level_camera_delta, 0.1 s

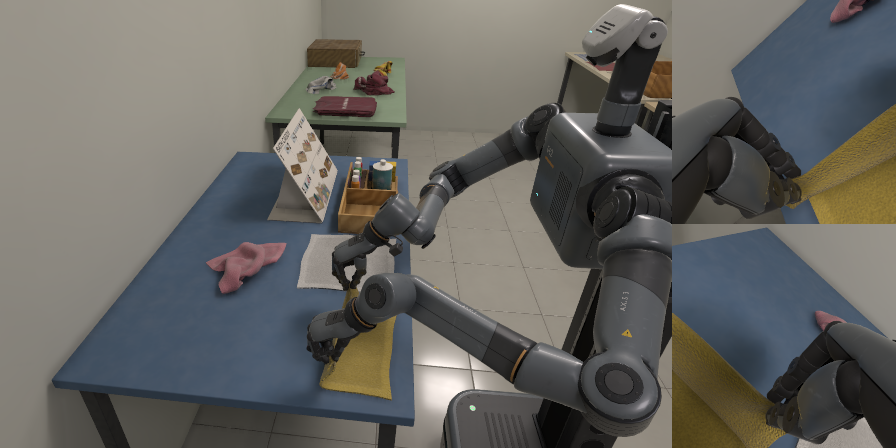R 26 694 856, -2 100 -1, -100 -2 6, 0, tips 17 35 124, 24 52 125, 6 49 124, -14 43 56. L -17 696 635, -2 100 2, 98 3 -21, 0, tips 16 -36 124, 24 -52 125, 6 -51 125, -14 -43 57. Base. Camera 789, 0 52 85, 100 1 0

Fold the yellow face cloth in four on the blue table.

R495512503500500500500t503530487i499481493m500488493r500500501 L494511499499500501500t504469486i499517493m500512493r500500500
